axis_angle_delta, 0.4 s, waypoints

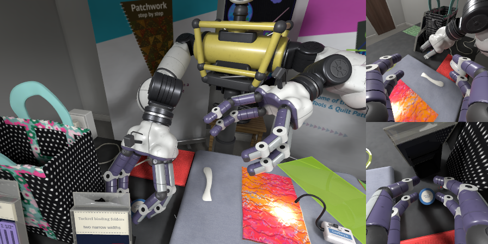R 961 70 45, 58 10 -81, 16 -99 0, 40, tips 29 -33 234, 29 32 234, -29 39 235, -29 -39 235. L 745 241 210, 72 -51 -47, -57 -82 0, 155, tips 29 90 234, 29 -90 234, -29 -90 234, -29 90 234. Camera 1172 356 499, -74 -47 -49, -54 84 2

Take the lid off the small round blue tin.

right position: -0.3 -0.1 1.2; rotation: -0.52 0.03 0.85 0.2; gripper: 4.3; thumb: 0.0 -0.1 0.0; index: 0.0 0.2 0.1; middle: 0.0 -1.0 -0.2; ring: 0.0 0.8 -0.2
left position: 0.0 0.0 0.0; gripper: 15.5; thumb: 0.0 0.0 0.0; index: 0.0 0.0 0.0; middle: 0.0 0.0 0.0; ring: 0.0 0.0 0.0
